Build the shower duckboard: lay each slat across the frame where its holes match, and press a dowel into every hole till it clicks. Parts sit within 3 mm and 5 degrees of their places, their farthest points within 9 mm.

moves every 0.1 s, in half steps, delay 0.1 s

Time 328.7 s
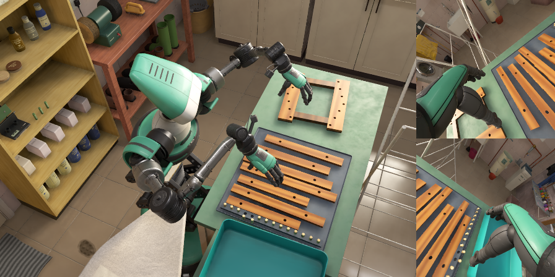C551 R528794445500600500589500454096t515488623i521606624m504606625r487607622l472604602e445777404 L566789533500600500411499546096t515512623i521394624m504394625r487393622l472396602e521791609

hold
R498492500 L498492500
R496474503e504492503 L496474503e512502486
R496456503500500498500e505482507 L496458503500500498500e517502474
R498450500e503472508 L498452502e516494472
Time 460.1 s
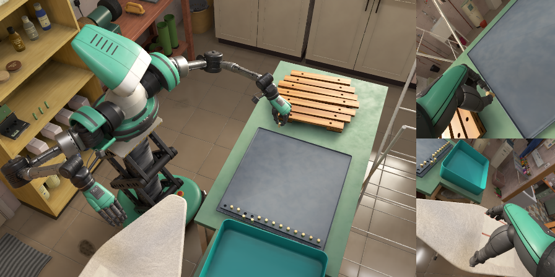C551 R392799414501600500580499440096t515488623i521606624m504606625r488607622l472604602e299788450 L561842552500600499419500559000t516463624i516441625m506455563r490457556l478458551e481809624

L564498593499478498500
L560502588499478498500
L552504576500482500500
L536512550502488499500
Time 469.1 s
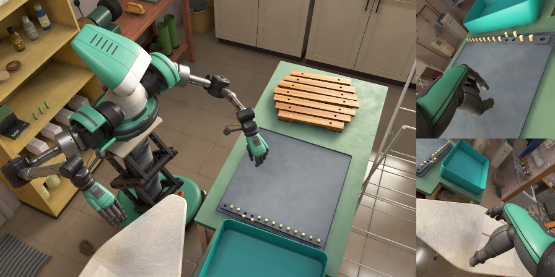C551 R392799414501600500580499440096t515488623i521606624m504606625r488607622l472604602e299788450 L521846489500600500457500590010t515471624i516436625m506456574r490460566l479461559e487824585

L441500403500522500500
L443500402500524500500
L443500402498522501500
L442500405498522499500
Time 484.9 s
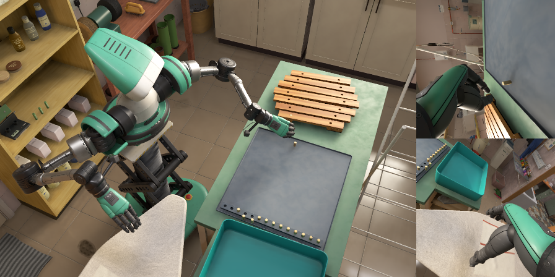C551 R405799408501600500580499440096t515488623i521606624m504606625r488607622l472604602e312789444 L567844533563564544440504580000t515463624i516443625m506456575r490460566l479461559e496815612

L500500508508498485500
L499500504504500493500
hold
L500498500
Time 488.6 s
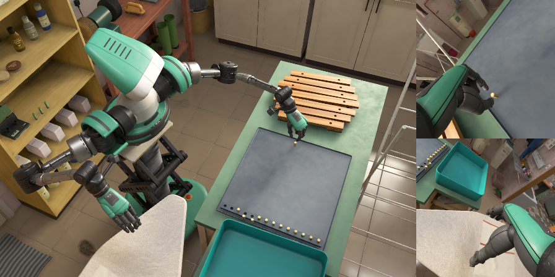C551 R405799408501600500580499440096t515488623i521606624m504606625r488607622l472604602e312789443 L573850531500600500434500575009t515470624i515436625m506456575r490460566l479461559e498815607

L504506501496500514500
L506510498495500518500
L506512500494500521500
L506512498494500521500
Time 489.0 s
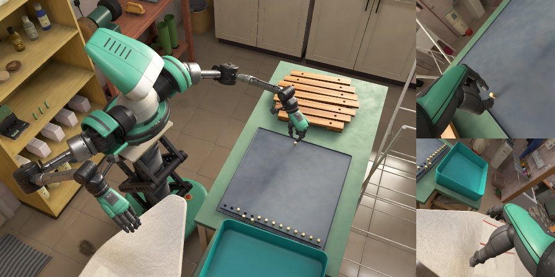C551 R405799408501600500580499440096t515488623i521606624m504606625r488607622l472604602e312789443 L574852530490599497434495575009t515470624i515436625m506456575r490460566l479461559e500816602

L506512500494500521500
L502518499495500518500
L499522498496500516500
L498524499497500509500
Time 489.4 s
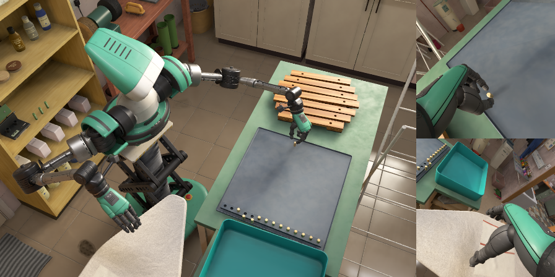C551 R405799408501600500580499440096t515488623i521606624m504606625r488607622l472604602e312789443 L574855530476597493435489575009t515470624i515436625m506456575r490460566l479461559e502816597

L496520499
L496512501
hold
hold
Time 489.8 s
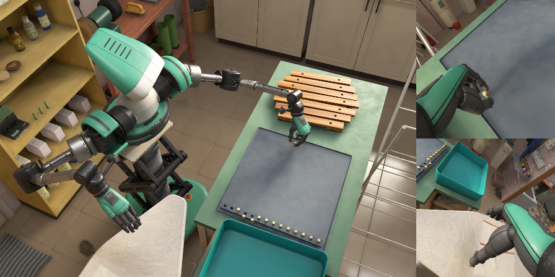C551 R405799408501600500580499440096t515488623i521606624m504606625r488607622l472604602e312789443 L573859530473596492435488575009t515470624i515436625m506456575r490460566l479461559e501818597

L500500500t500497500i500502500
Lt500495500i501505500
Lt500495500
Lt500495500i501505500
Lt500497499i500503499m500500499
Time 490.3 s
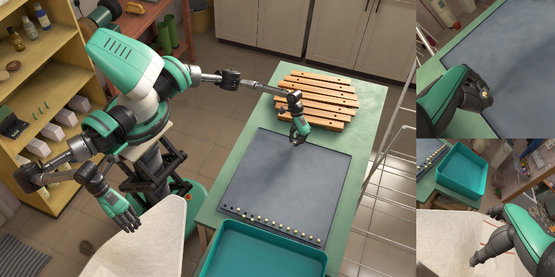C551 R405799408501600500580499440096t515488623i521606624m504606625r488607622l472604602e312789443 L573859530473596492435488575002t515466624i516440625m506456575r490460566l479461559e501818597

Lt500493498i500507498m500500497r500500498l500500498
L500496500t500499500i500501500m500500499r499500500l501500500
L502486501t500496499i500503499r500500499
L505474503t501495498i501505498m500500497r500500497l500499498
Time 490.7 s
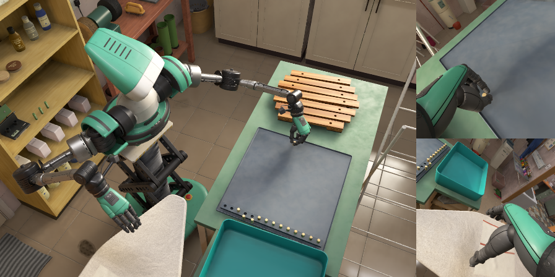C551 R405799408501600500580499440096t515488623i521606624m504606625r488607622l472604602e312789443 L573858530473596492435488575000t515462624i516444625m506456573r490460565l479461559e501817597

L502456501t500497499i500503499l500500497
L498446501i500501500r500500497
L498446499t500499500i500501500m500500497r500499497l500500498
L496460499t500503501i500497501m500500504r500500504l500500503
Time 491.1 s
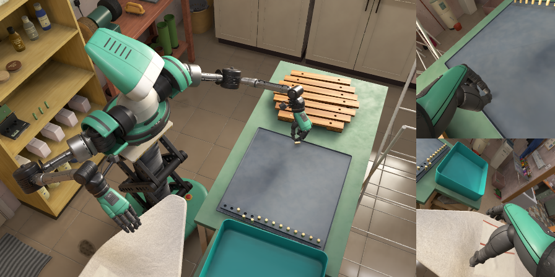C551 R405799408501600500580499440096t515488623i521606624m504606625r488607622l472604602e312789443 L574849530473596492435488575000t515460623i517446624m507456570r490460562l479461556e503814597

L498476499t500501500i500499500r500500504
Lt500503501i500497501r500500504
Lt500498500i500501500
Lt501494498i501505498m500500498r500499498l500500498
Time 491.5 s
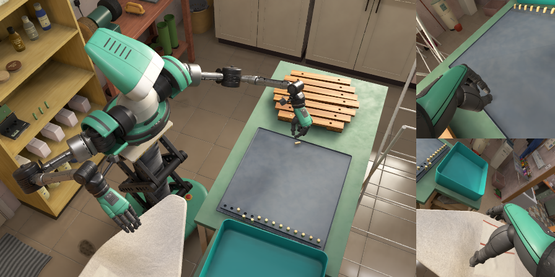C551 R405799408501600500580499440096t515488623i521606624m504606625r488607622l472604602e312789443 L573845530473596492435488575000t515462624i517444625m507456574r490460565l479461559e503813597

Lt501492497i501508497m500500497r500500498l501500498
L498502501503502495500t500498499i500502499
L498502499505506490500t500506501i499494501m500500501r500500501l500500501
L498506501507508483500t499511502i498490502r500500502l500500502
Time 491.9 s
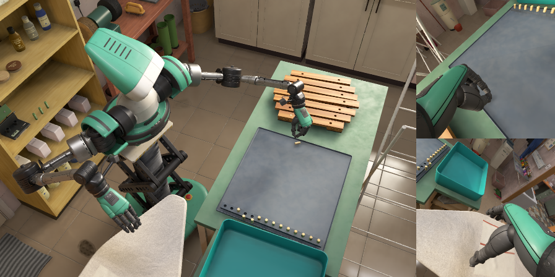C551 R405799408501600500580499440096t515488623i521606624m504606625r488607622l472604602e312789443 L573845530475597494436488576000t516459623i517447624m507456571r490460564l479461557e503813598

L498508501509510476500i499490502m500500502
L498510501510514472500i499494501m500500502
L498510499512514469500t500503500r500500501
L498510501513514467500
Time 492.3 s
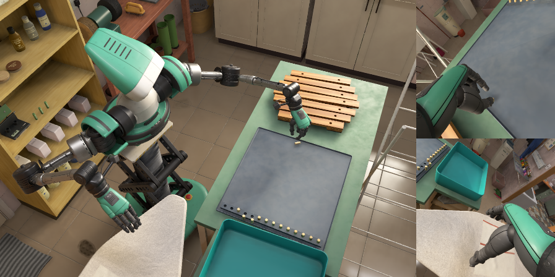C551 R405799408501600500580500440096t515488623i521606624m504606625r488607622l472604602e312789443 L573847530492600502441494580008t515469625i515437626m507456574r490460566l479461559e501814602

L498510501513514469500
L498512501512516469500e490492528
L496512501512516469500
L496512501512514469500
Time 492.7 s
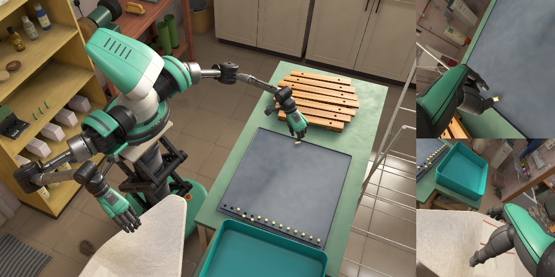C551 R405799408501600500580500440096t515488623i521606624m504606625r488607622l472604602e312789443 L574850531516598511449499586009t515470624i515436626m507456575r490460566l479461559e498813608

L496512501512514469500
L498514501511514467500
L499514502513516467500
L499514502513516469500
